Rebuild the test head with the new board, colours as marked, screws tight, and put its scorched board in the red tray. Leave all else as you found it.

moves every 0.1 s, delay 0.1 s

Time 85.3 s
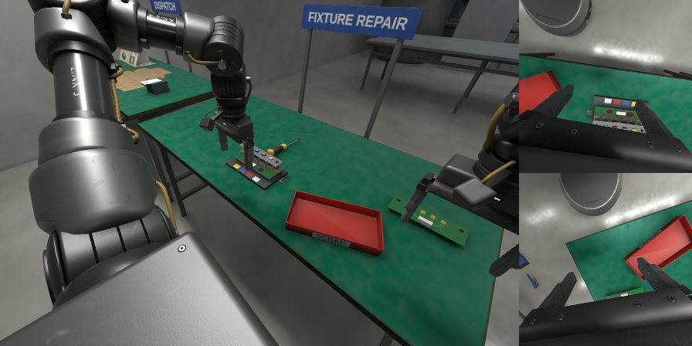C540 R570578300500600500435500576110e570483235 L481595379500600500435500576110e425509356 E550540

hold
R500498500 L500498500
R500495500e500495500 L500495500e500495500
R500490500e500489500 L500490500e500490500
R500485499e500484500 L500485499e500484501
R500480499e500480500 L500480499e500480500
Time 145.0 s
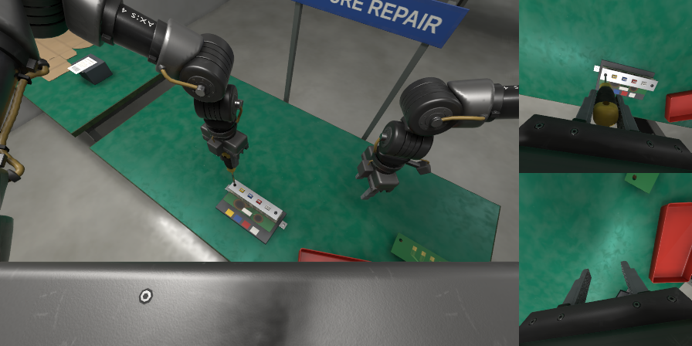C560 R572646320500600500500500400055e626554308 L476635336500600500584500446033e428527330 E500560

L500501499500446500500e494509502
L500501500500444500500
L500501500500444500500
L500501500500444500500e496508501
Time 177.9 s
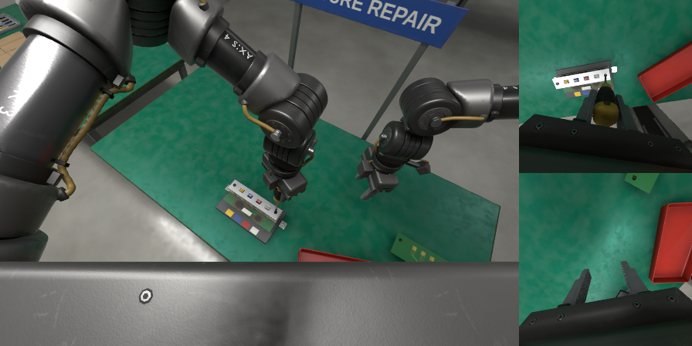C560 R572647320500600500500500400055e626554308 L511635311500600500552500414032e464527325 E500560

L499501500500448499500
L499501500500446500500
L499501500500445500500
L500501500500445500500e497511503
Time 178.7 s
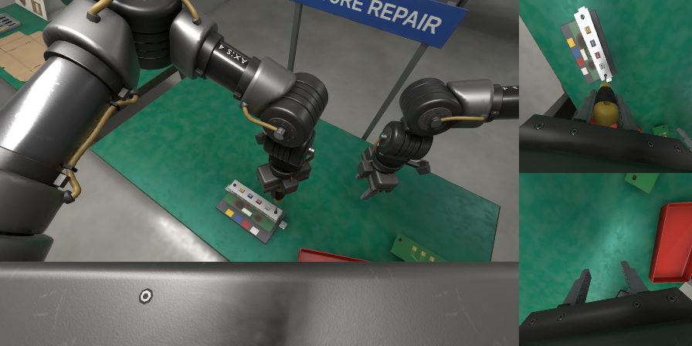C560 R572647320500600500500500400055e626554308 L511635311500600500590500544032e460537328 E500560

L500501499500445500500
L500501499500445500500e499507501
L500501500500445500500
L500501500500449500500
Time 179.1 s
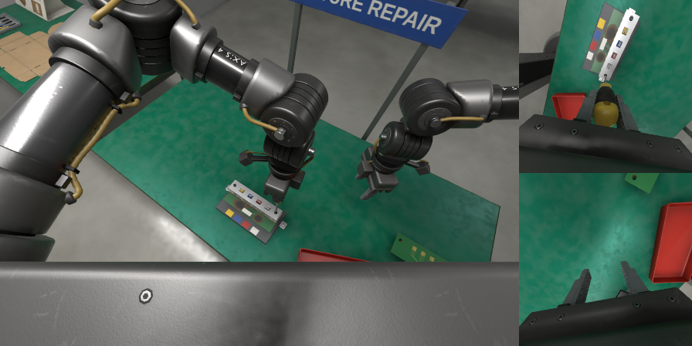C560 R572647320500600500500500400055e626554308 L511635311500600500533500594032e459540329 E500560

L499501500500467500500
hold
hold
L500501500500500500500
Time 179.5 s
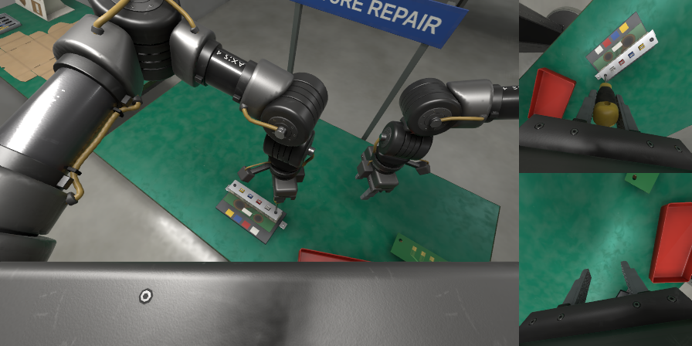C560 R572647320500600500500500400055e626554308 L510635311500600500495500600032e458542329 E500560

hold
L500497500
L500489500e499486499
L494480502500498500500e494472498
L483474504500495500500e483467499
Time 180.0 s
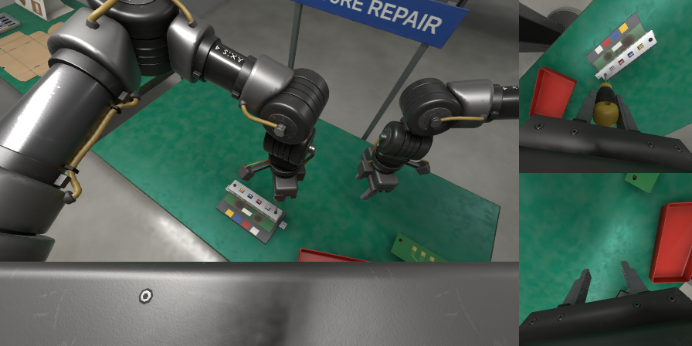C560 R572647320500600500500500400055e626554308 L510632310500600500495500600032e458540329 E500560

L466477509500491500500e465474503
L449485516499486500500
L438493520499483500500
L434495521500482500500
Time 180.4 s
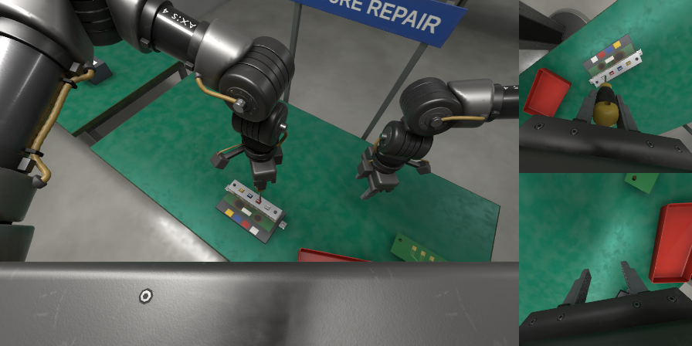C560 R572647320500600500500500400055e625554309 L495624316500600500479500598032e444530330 E500560

R494501501500501500500 L434495520500481500500
R487502500500503500500 L435495519500481500500e430496491
R474504500500506500500e476502519 L437495519500482501500e435494486
R458507501500510500500e459498531 L436495520500482501500e438497482
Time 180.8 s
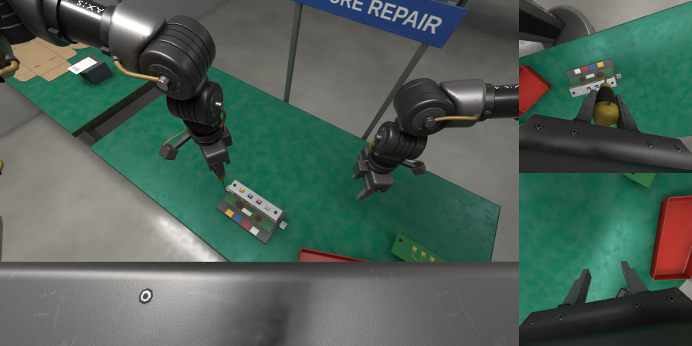C560 R568647321500600500497500400055e623554310 L468622324501600500454500589032e415529329 E500560

R446510501500512500500e446500536 L435495521500481500500e438498477
R442510502500513500500e442506532 L436495520500482500500
R441510501500513500500e442511527 L441495518500484500500
R442509501501513500500 L450495515500486501500
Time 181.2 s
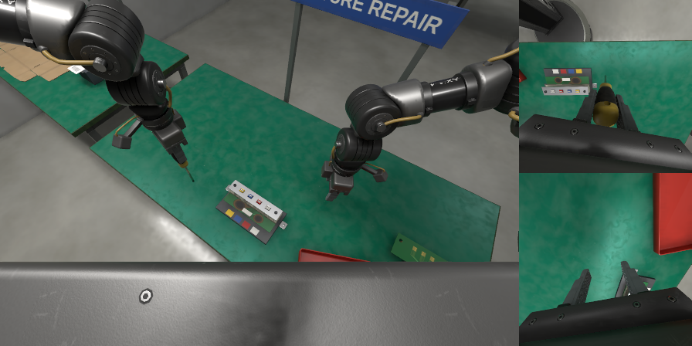C560 R547651321500600500480500402055e604555323 L442621332501600500433501574032e390528320 E500560

R443510501500513500500 L459496512500488501500
R442511502500513501500 L467497510500490501500e479498484
R442511502500513501500e442511509 L476498508500493500500e487493488
R442510501500513500500e438502506 L484498506500495500500e493492492
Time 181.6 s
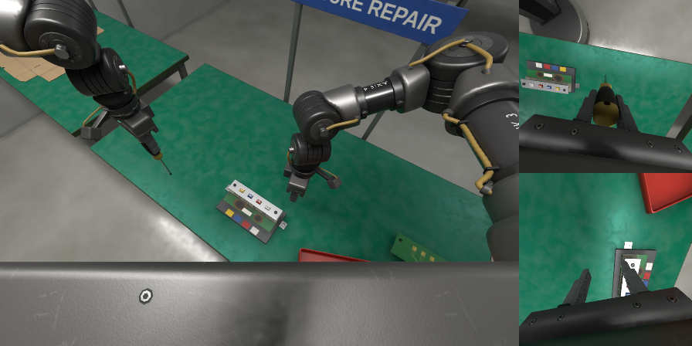C560 R522656322500600500462500408055e579561331 L425619337500600500422500562032e376528311 E500560

R443510501500513500500e440501502 L491499502e498494496
R447510501501513500500e447506498
R457513501501510501500
R471516501500506501500
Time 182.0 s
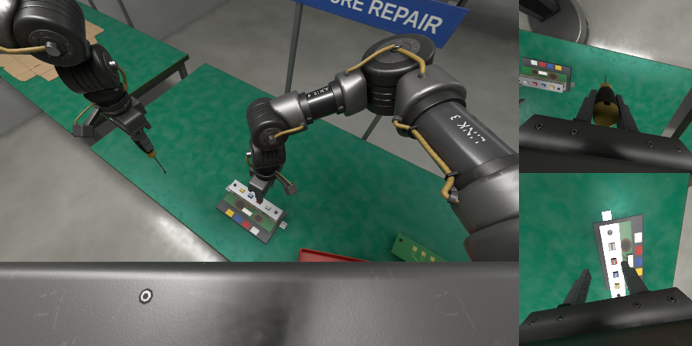C560 R500660323501600500445500416055e555563332 L422619338500600500420501560032e375526309 E500560

R485517501500504501500 L502499501
R495514500
R500509500501500500500 L501499500
hold
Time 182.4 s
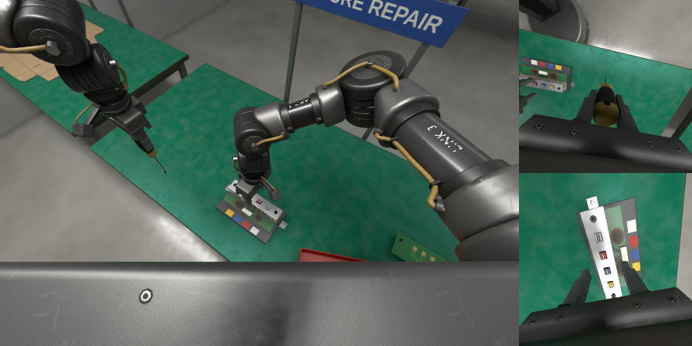C560 R494666323500600500441500419055e547568330 L422619338500600499420501560032e374526309 E500560

R500501500
hold
hold
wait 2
L501499500
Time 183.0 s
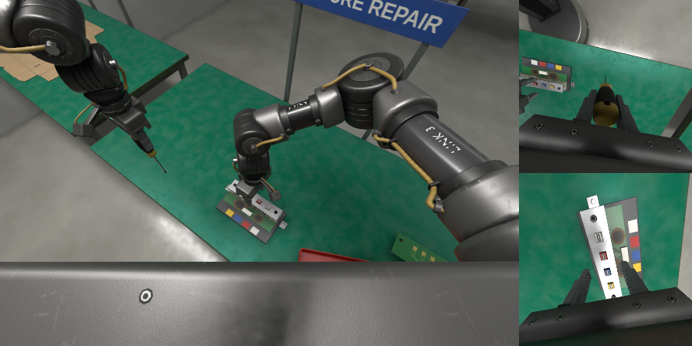C560 R494667323500600500442500419055e547569329 L422619338500600500420500560032e374525309 E500560

hold
L501500500
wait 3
R494500504500500500495
R487500509500500500482
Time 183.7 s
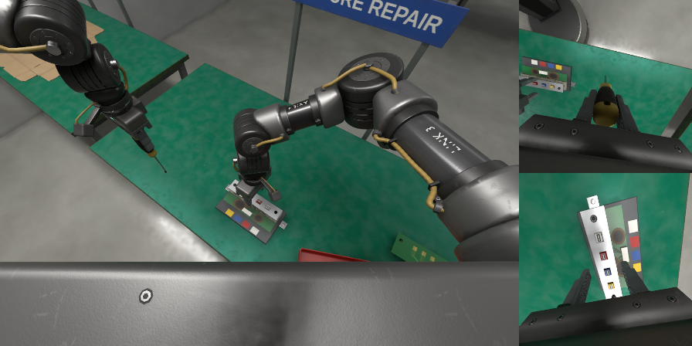C560 R494667323500600500442500419055e547569330 L422619338500600500420500560032e375526309 E500560

R476501517
R469501523500500500485
R467501523
R472502520
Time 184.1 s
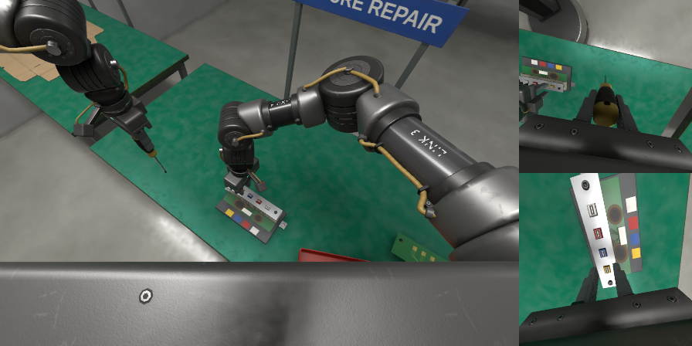C560 R483667331500600500442500419027e538569328 L422619338500600500420500560032e375526309 E500560

R481507513 L501499499
R490511507
R497510502
R500507501e497502498
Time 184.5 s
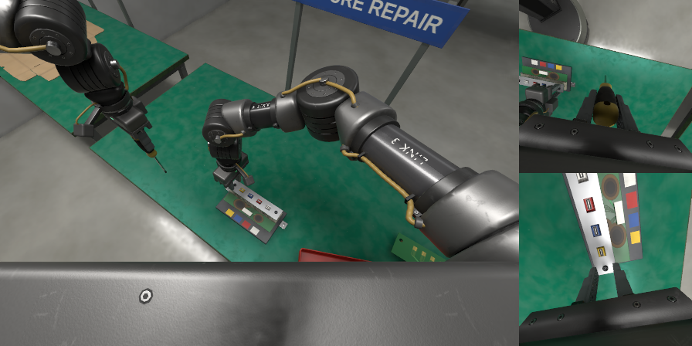C560 R476670335500600500442500419027e529571324 L422619338500600500420500560032e375525309 E500560

hold
R500502500
hold
R500500499500500500480
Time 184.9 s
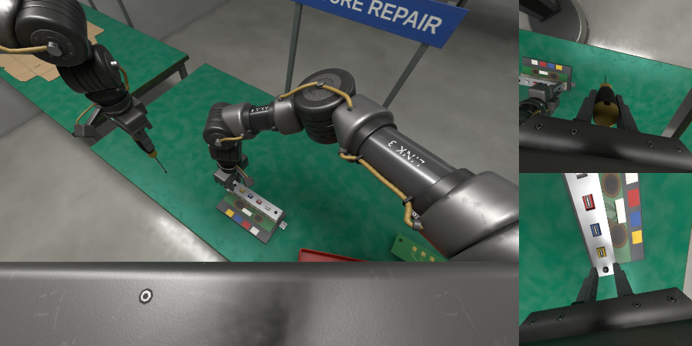C560 R476672336500600500442500419027e528572323 L422619338500600500420501560032e375526309 E500560

hold
R500500500
hold
hold
R500500500500500500497
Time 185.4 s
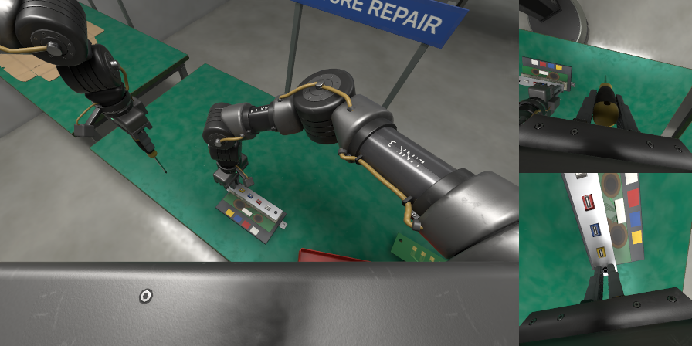C560 R476672336500600500442500419010e527573323 L422619338500600500420500560032e375526309 E500560

R500500500500500500497
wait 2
R500492500
R500485498
R500485488
R500490475
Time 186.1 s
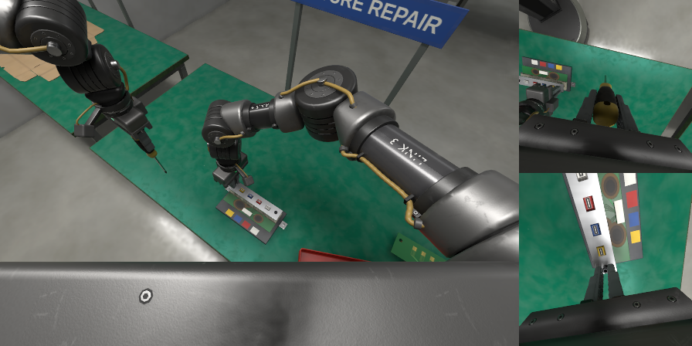C560 R476669335500600500442500419010e528571324 L422619338500600500420501560032e375526309 E500560

R500498460
R500504452e502506499
R500508448
R500509450
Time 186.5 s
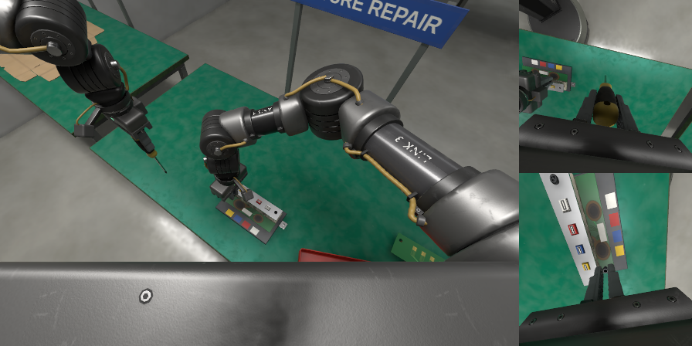C560 R476668321500600501442500419010e530571325 L422619338500600499420501560032e375526309 E500560

R499512457
R500515465
R500519476
R500522484
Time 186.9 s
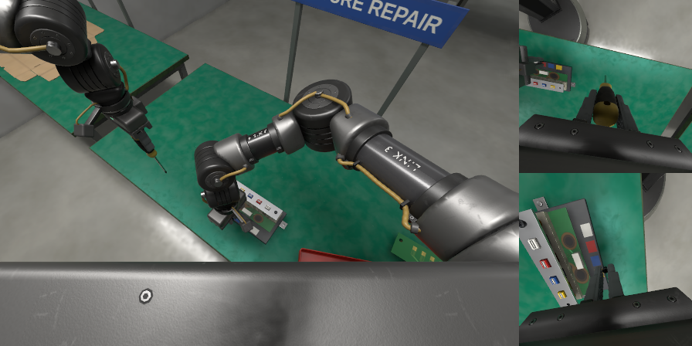C560 R476672303500600501442501419010e527578322 L422619338500600500420501560032e375526309 E500560

R500523491
R500521495
R500518499e503516494
R500515500e504517494
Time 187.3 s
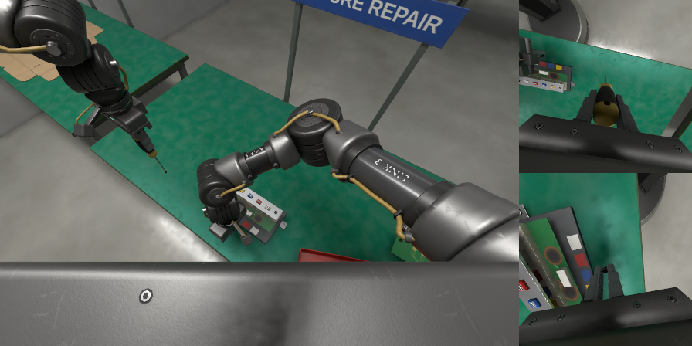C560 R476681299500600500442500419010e526585318 L422619338500600500420500560032e375526309 E500560

R501510500
R500506500
R500503500
R500502500
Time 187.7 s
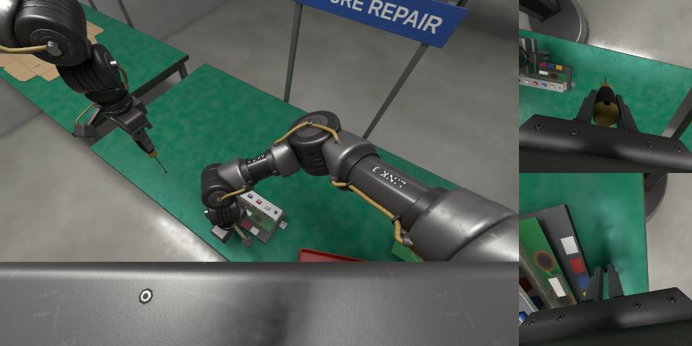C560 R476686299500600500442500419010e526590317 L422619338500600500420500560032e375526309 E500560

hold
hold
hold
R500500500500501500515
hold
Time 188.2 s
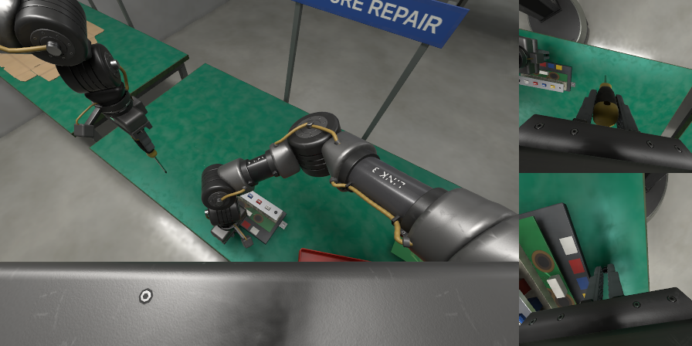C560 R476687299500600500442500419010e527590316 L422619338500600500420500560032e375526309 E500560

hold
hold
R501495499
R501488499
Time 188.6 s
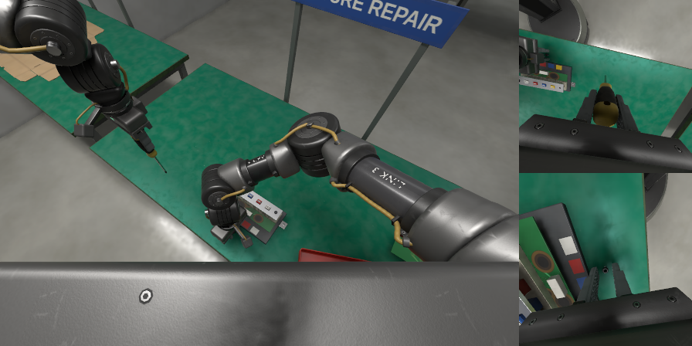C560 R476687299500600500441500419025e527590316 L422619338500600500420500560032e375526309 E500560

R502478501
R505469502
R511466504
R518470506e516476515
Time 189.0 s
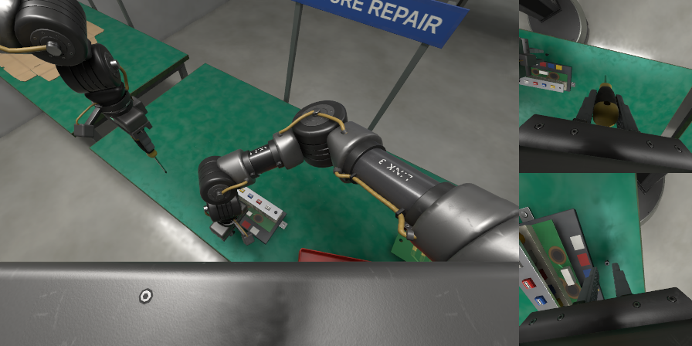C560 R477677299500600500441500419025e528586319 L422619338500600500420501560032e375526309 E500560

R528477509e522470518 L500499500
R537485513e530473518
R544491515
R548496516
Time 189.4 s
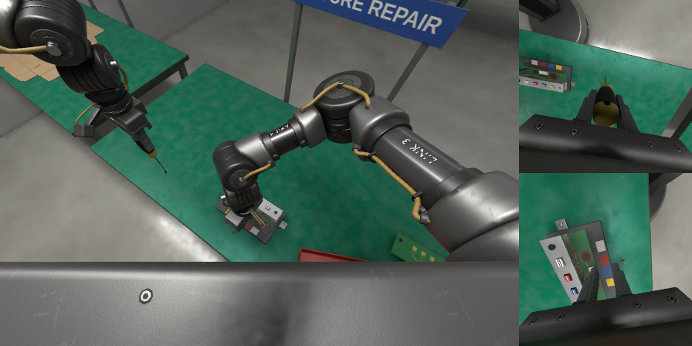C560 R489668303500600500441500419025e537575326 L422619338500600500420501560032e375526309 E500560

R547500516
R541501514
R530503510
R519508506
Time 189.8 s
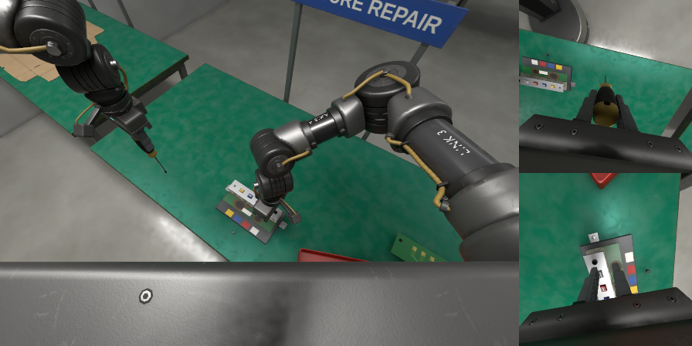C560 R507668309500600500441500419025e556573330 L422619338500600500420500560032e374526309 E500560

R509511503
R503510501 L500500500
R500506500
hold
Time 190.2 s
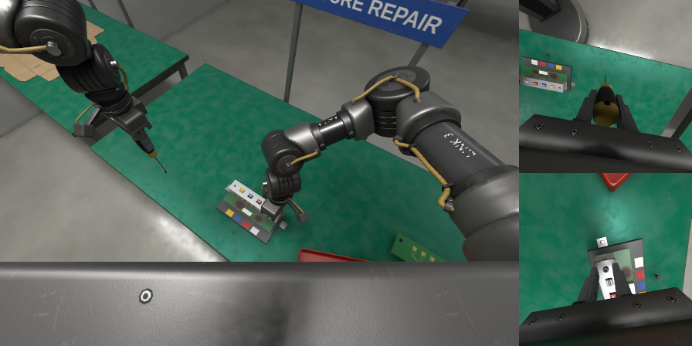C560 R511672311500600500441500419025e562575329 L422619338500600500420501560032e375526309 E500560

R500501500
R500500499500500500483
hold
R500500500
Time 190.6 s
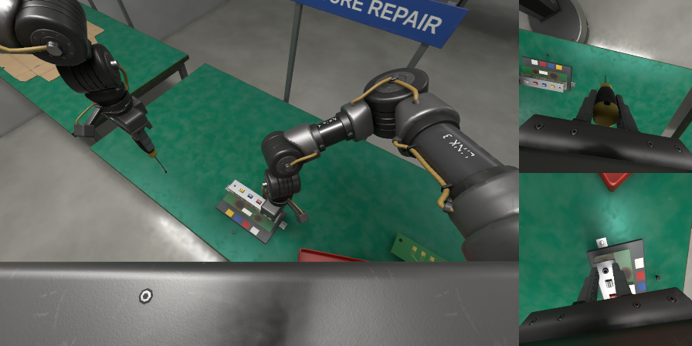C560 R511672310500600500441500419025e561576329 L422619338500600500420500560032e375526309 E500560

hold
R500500500
hold
R500500500500500500497
R500500500500500500497
R500500500500500500497
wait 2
R500493500
R502486501e501485504
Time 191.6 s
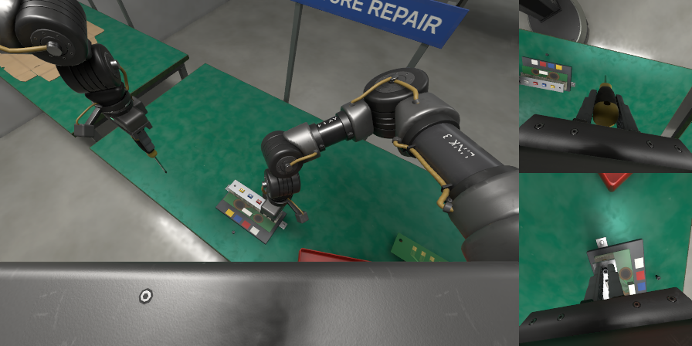C560 R511672311500600500441500419010e561576329 L422619338500600500420500560032e375526309 E500560

R513486506e514484504
R527492512e529488502
R537503516
R539513518
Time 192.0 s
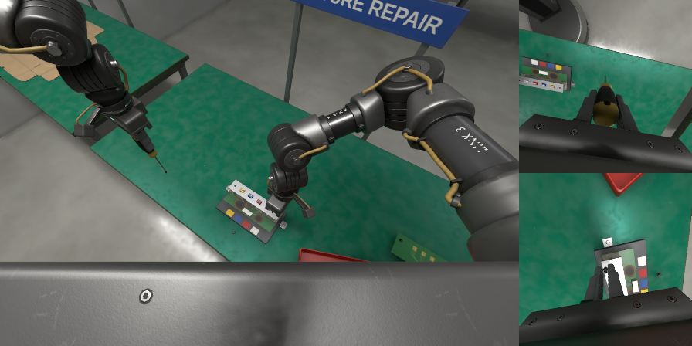C560 R516668313500600500441500419010e567571331 L423619338500600500420501560032e375526309 E500560

R531521514
R520525509
R510526505
R505526503
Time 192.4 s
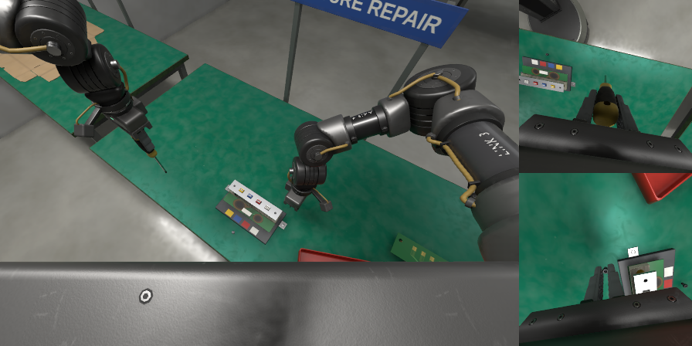C560 R528675319500600500441500419010e579574328 L422619338500600500420500560032e374526309 E500560

R502522501
R501519500
R500512500
R500508499
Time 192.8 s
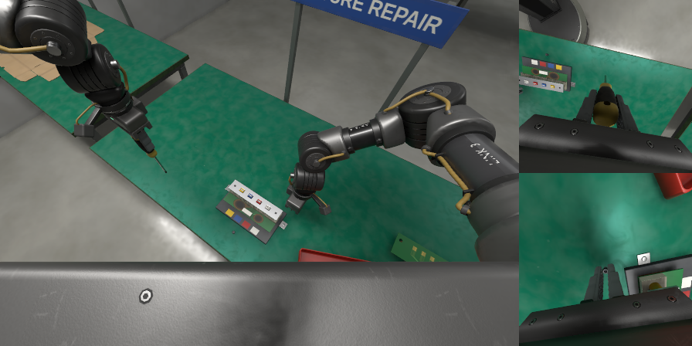C560 R530684320500600500441500419010e580581326 L422619338500600500420500560032e375526309 E500560

hold
R500502500e499498501
R500501500
hold
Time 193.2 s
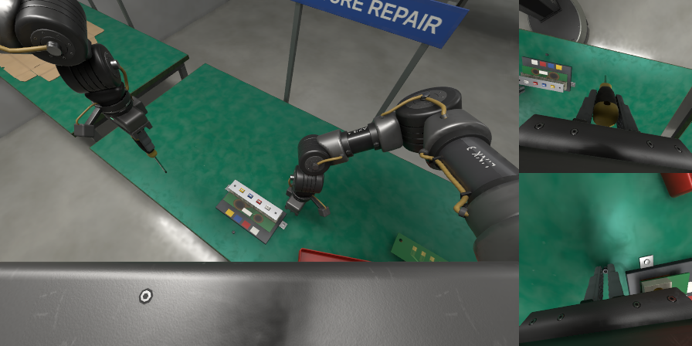C560 R530687320500600500441500419010e580582326 L422619338500600500420500560032e375526309 E500560

hold
R500501500500499500515
hold
hold
hold
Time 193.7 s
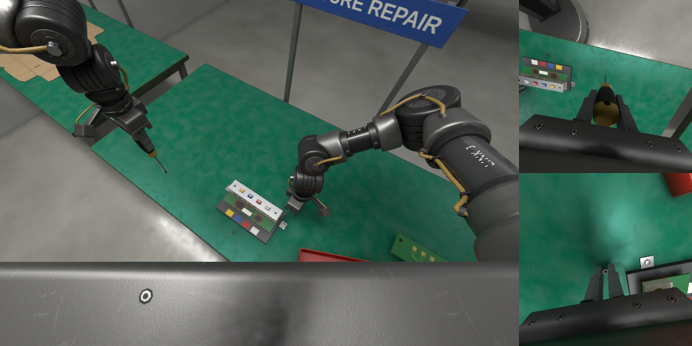C560 R530687320500600500442500419011e580582326 L422619338500600500420500560032e375526309 E500560

hold
hold
R500495499
R500487499
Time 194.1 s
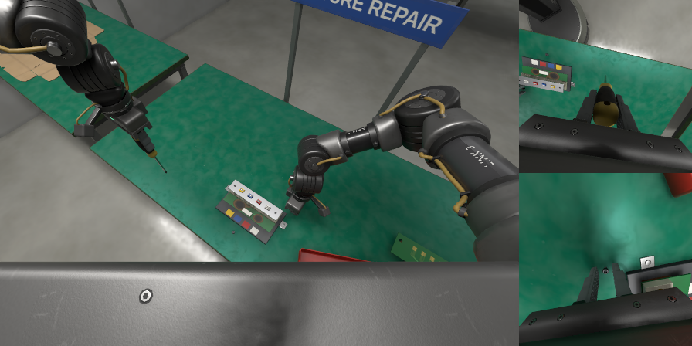C560 R530687320500600500442500419025e580582326 L422619338500600500420500560032e375526309 E500560

R498477500
R495469501
R488467501500501500505
R480471502
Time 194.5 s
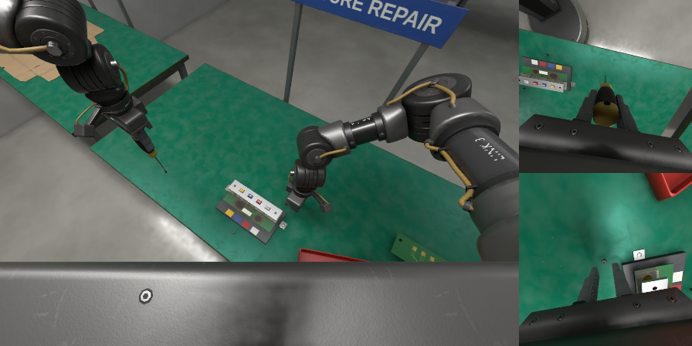C560 R528677320500600500442500419025e580577327 L422619338500600500420500560032e374526309 E500560

R469479502500500500515e471485508
R460487503e461489507
R453492504500500500508
R450496505500500500500
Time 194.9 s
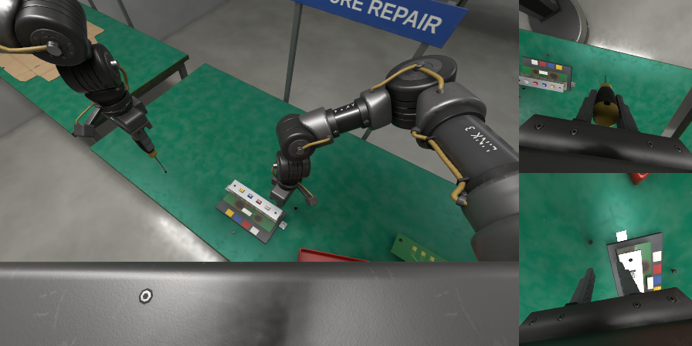C560 R515669321500600500441500419046e569570330 L422619338500600500420500560032e375526309 E500560

R453500504500500500507
R459502503
R470505502
R484510502
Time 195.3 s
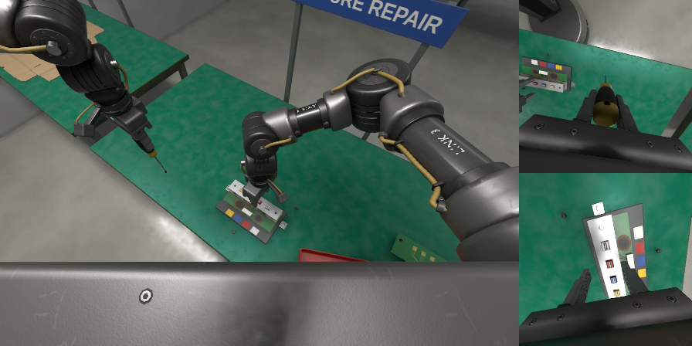C560 R496669323500600500441500419055e551572330 L422619338500600500420500560032e375526309 E500560

R494513501
R499511501
R500506500
hold
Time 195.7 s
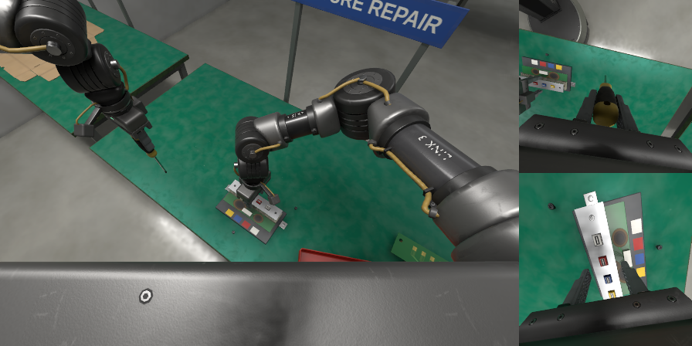C560 R494674323500600500441500419055e546575328 L422619338500600500420500560032e375526309 E500560

R499500499 L499500499
R499500499500500500479
hold
hold
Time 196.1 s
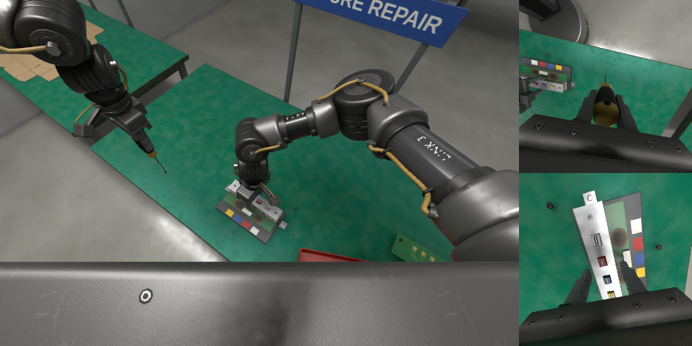C560 R493674323500600500441500419045e546576328 L422619338500600500420501560032e374526309 E500560

R501500500 L501499500
hold
R501500500500500500492
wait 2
R500490500
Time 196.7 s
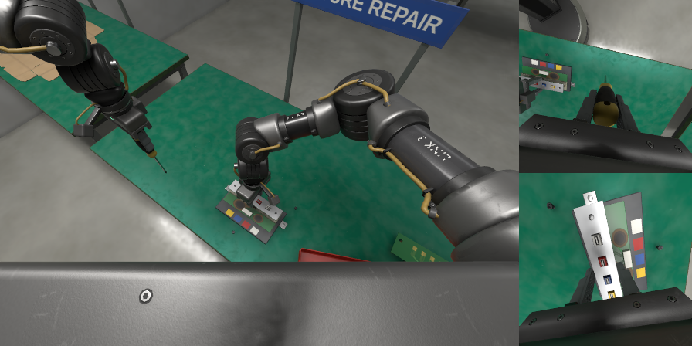C560 R494674323500600500441500419040e546576328 L422619338500600500420500560032e375526309 E500560

R502481501e503485504
R511480509e511482506
R523487517e523486506
R534496526e533490506
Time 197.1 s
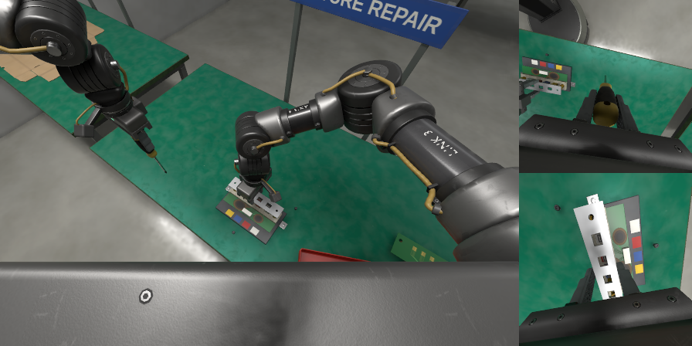C560 R495669324500600500441500419040e549571329 L422619338500600500420501560032e375526309 E500560

R541502531
R544506534
R544506534
R544506534
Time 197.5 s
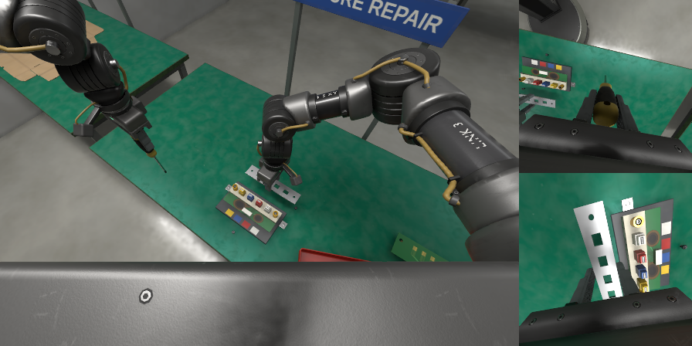C560 R510668336500600500441500419040e563568331 L422618338500600500420500560032e374525309 E500560

R542507533
R537510530e522499497
R532514524e515503497
R523519517e507509497
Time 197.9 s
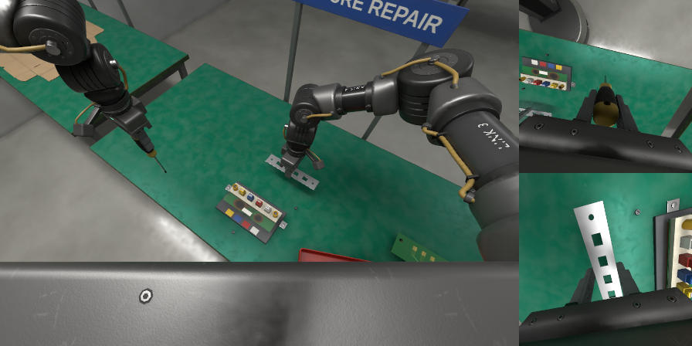C560 R528671350500600500441500419040e574568330 L422618338500600500420500560032e374525309 E500560

R515523511e502514496
R507524506e497516496
R504523503e494516497
R501520501
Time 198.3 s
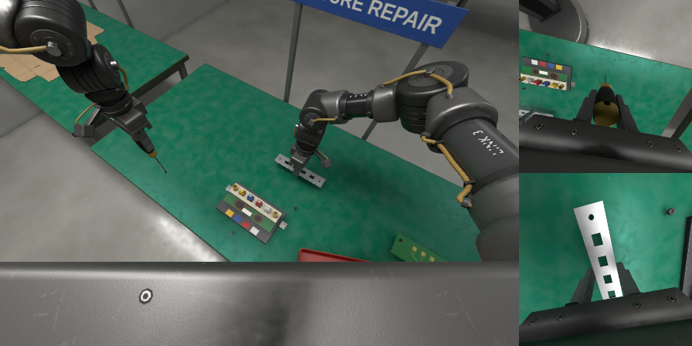C560 R535681355500600500441500419040e576574329 L422619338500600500420500560032e374526309 E500560

R501516500
R500511500
R500507499
R499503499
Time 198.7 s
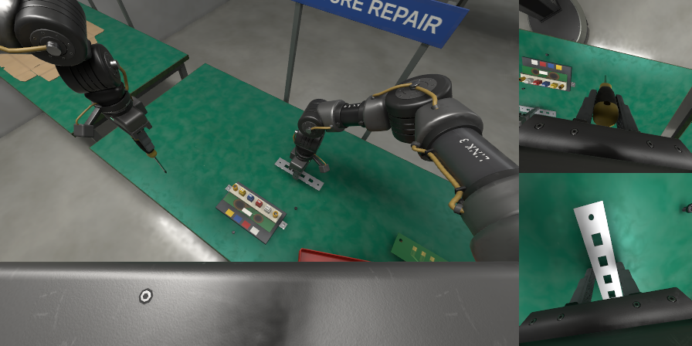C560 R536688356500600500441500419040e573578328 L422619338500600500420500560032e374526309 E500560

R499501500500500500514
hold
R500500500
hold
